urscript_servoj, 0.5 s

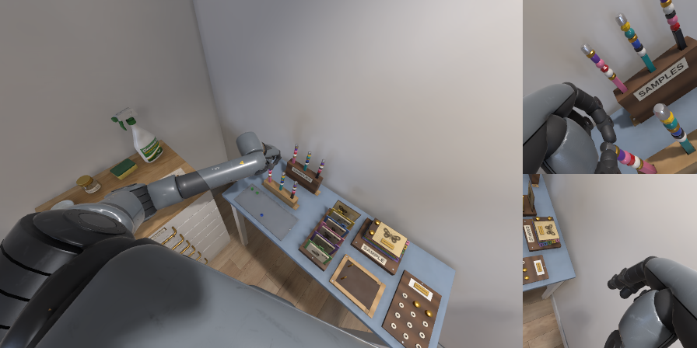R joints 62 138 -79 68 -43 86 112, 253 -681 1362, -25 -12 -96, 93 24 -28, 96, tips 17 -13 122, 29 106 123, 6 107 125, -18 107 121. L joints 21 43 -41 102 27 -56 32, 595 177 957, 1 1 -100, -95 30 -1, 0, tips 17 -34 107, 25 -57 109, 6 -44 69, -13 -40 61. Torso joints 813. Base. Head 22 53. Camera 119 27 1560, 56 22 -80, 37 -93 0
servoj([1.0781, 2.4118, -1.3811, 1.1868, -0.7493, 1.5024, 1.9558]) # right
rq_move(0) # right
set_thumb([0.017, -0.013, 0.122]) # right
set_index([0.029, 0.106, 0.123]) # right
set_middle([0.006, 0.107, 0.125]) # right
set_ring([-0.018, 0.107, 0.121]) # right
servoj([0.3736, 0.7542, -0.7123, 1.7763, 0.4710, -0.9777, 0.5562]) # left
rq_move(254) # left
set_thumb([0.017, -0.034, 0.107]) # left
set_index([0.025, -0.057, 0.109]) # left
set_middle([0.006, -0.044, 0.069]) # left
set_ring([-0.013, -0.040, 0.061]) # left
set_torso([0.813])
set_base([0.000, 0.000, 0.0000])
set_head([0.3813, 0.9226])

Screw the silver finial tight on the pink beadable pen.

servoj([1.0770, 2.4115, -1.3779, 1.1890, -0.7508, 1.5020, 1.9590]) # right
set_index([0.029, 0.106, 0.124]) # right
servoj([0.4209, 0.8127, -0.7372, 1.7562, 0.6744, -0.8985, 0.3334]) # left
rq_move(255) # left
set_thumb([0.021, -0.052, 0.096]) # left
set_index([0.023, -0.037, 0.095]) # left
set_middle([0.006, -0.045, 0.064]) # left
set_ring([-0.013, -0.041, 0.057]) # left
set_head([0.3801, 0.9225])
